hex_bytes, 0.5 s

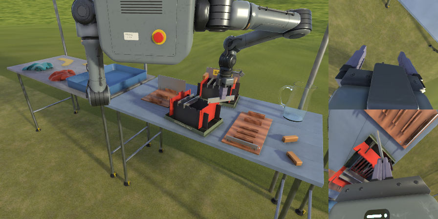R 329 484 1043, 1 100 0, 27 0 -96, 4. L -413 550 1188, 0 100 0, 98 0 -17, 94. Base. Camera 1592, 0 48 88, 100 0 0

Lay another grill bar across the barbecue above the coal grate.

54D4538967F97F239AFFF800800800800800800000800800800
